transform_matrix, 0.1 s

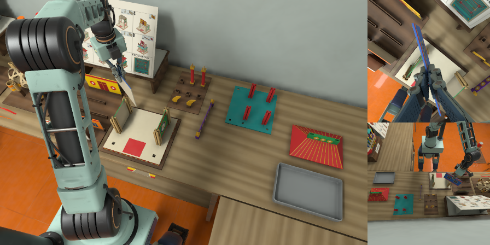R 517 204 1048, 0 0 -100, 80 -60 0, 2. Base. Camera -15 -245 1745, 50 19 -85, 31 -95 -3
matrix: 0.597 0.802 -0.002 0.517 0.802 -0.597 -0.002 0.204 -0.003 0.000 -1.000 1.048; gripper: 0.002
base: 0.000 0.000 0.000

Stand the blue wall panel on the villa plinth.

matrix: 0.323 0.946 -0.002 0.515 0.946 -0.323 -0.008 0.170 -0.008 0.001 -1.000 1.049; gripper: 0.000
